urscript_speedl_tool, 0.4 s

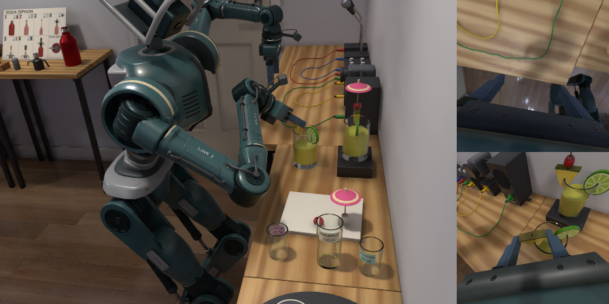R 154 602 1246, 70 63 34, 47 -3 -88, 52. L 114 560 1531, 0 100 0, -24 0 -97, 110. Base. Camera 742, -4 49 87, 100 8 0

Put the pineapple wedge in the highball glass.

speedl(in_tool([0.000, 0.000, 0.000, 0.00, -0.01, 0.01]), a=5) # right
rq_move(99) # right
speedl(in_tool([0.000, 0.000, 0.000, 0.00, 0.00, 0.00]), a=5) # left
rq_move(0) # left
set_base([0.000, 0.000, 0.000])
